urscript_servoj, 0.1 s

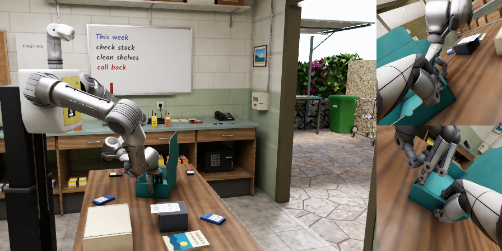R joints 73 35 -120 101 11 -11 62, 487 6 36, 0 0 -100, 15 99 0, 4, tips 18 43 131, 25 63 134, 7 64 134, -12 65 130. L joints 45 39 -111 123 -31 -79 113, 410 27 86, 30 -20 -93, -89 28 -35, 0, tips 22 -47 87, 19 -51 134, 6 -47 80, -11 -43 72. Torso joints 866. Base. Camera 689 -1428 619, -2 98 -17, 100 2 0
servoj([1.2705, 0.6159, -2.0968, 1.7605, 0.1996, -0.1914, 1.0773]) # right
rq_move(244) # right
set_thumb([0.018, 0.043, 0.131]) # right
set_index([0.025, 0.063, 0.134]) # right
set_middle([0.007, 0.064, 0.134]) # right
set_ring([-0.012, 0.065, 0.130]) # right
servoj([0.7921, 0.6893, -1.9407, 2.1542, -0.5429, -1.3819, 1.9749]) # left
rq_move(255) # left
set_thumb([0.022, -0.047, 0.087]) # left
set_index([0.019, -0.051, 0.134]) # left
set_middle([0.006, -0.047, 0.080]) # left
set_ring([-0.011, -0.043, 0.072]) # left
set_torso([0.866])
set_base([0.000, 0.000, 0.0000])

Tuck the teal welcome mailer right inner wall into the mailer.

servoj([1.2724, 0.6120, -2.0954, 1.7564, 0.2029, -0.1877, 1.0784]) # right
rq_move(255) # right
set_thumb([0.010, 0.064, 0.122]) # right
set_index([0.022, 0.047, 0.127]) # right
set_middle([0.006, 0.058, 0.131]) # right
set_ring([-0.011, 0.061, 0.129]) # right
servoj([0.7871, 0.6787, -1.9438, 2.1171, -0.5267, -1.3619, 1.9810]) # left
set_thumb([0.023, -0.047, 0.087]) # left
set_index([0.018, -0.056, 0.136]) # left
set_torso([0.864])
set_base([0.000, 0.000, -0.0004])
